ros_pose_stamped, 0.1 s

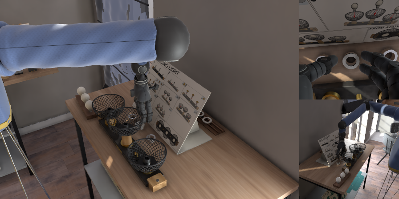R 696 -125 60, 1 1 -100, -17 -98 -1, 47, tips 0 -36 176, 15 34 178, -15 34 178. Base. Camera 179 -1085 877, 42 72 -55, 86 -51 -2
pose: {position: {x: 0.6962, y: -0.1245, z: 0.0603}, orientation: {x: -0.996, y: 0.087, z: -0.002, w: 0.003}}
gripper: {position: 0.0469}
thumb: {thumb_x: 0.0000, thumb_y: -0.0355, thumb_z: 0.1763}
index: {index_x: 0.0152, index_y: 0.0338, index_z: 0.1782}
middle: {middle_x: -0.0152, middle_y: 0.0339, middle_z: 0.1783}
base: {forward: 0.0000, left: 0.0000, turn_left: 0.000}

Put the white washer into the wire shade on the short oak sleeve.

pose: {position: {x: 0.6938, y: -0.1245, z: 0.0599}, orientation: {x: -0.996, y: 0.087, z: -0.003, w: 0.003}}
gripper: {position: 0.0466}
thumb: {thumb_x: 0.0000, thumb_y: -0.0356, thumb_z: 0.1758}
index: {index_x: 0.0152, index_y: 0.0341, index_z: 0.1776}
middle: {middle_x: -0.0152, middle_y: 0.0343, middle_z: 0.1777}
